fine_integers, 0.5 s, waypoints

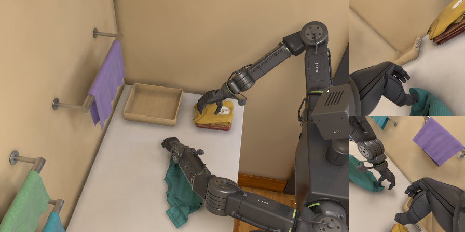R 455 -321 1001, 17 5 -98, 95 26 17, 51, tips 13 7 104, 17 71 106, 3 71 105, -10 71 102, -24 73 92. L 581 -222 838, 15 -21 -97, -54 80 -26, 38, tips 13 -14 104, 18 -65 105, 3 -65 105, -11 -65 102, -24 -67 92. Base. Camera 395 707 2121, 13 -65 -75, -98 -19 0
45451,-32106,100110,18410,24088,2144,5071,1282,750,10413,1747,7096,10568,348,7065,10506,-1045,7079,10245,-2350,7268,9172,58102,-22214,83783,-8895,29063,-3796,3796,1279,-1410,10438,1804,-6474,10526,317,-6459,10507,-1069,-6510,10222,-2356,-6683,9153,0,0,0

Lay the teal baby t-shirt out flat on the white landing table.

45447,-32109,100082,18410,24088,2133,5120,1268,760,10414,1751,7091,10570,394,7032,10511,-1042,7083,10241,-2328,7310,9126,57729,-23135,85251,-8955,29044,-3775,3787,1278,-1418,10439,1807,-6467,10529,319,-6512,10501,-1071,-6529,10225,-2348,-6690,9149,2,2,3
